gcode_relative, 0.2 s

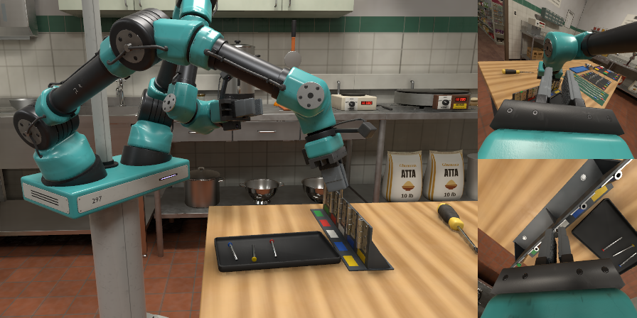R 816 -21 115, 37 1 -93, 8 -100 2, 8. L 594 -5 265, 98 -7 20, -9 -99 11, 20. Camera 1086 -762 355, -56 79 -24, 82 58 0

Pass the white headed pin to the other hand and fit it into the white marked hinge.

T1 G91 G1 X0.1 Y0.0 Z-7.8 A0.0 B0.0 C0.0 S0.0
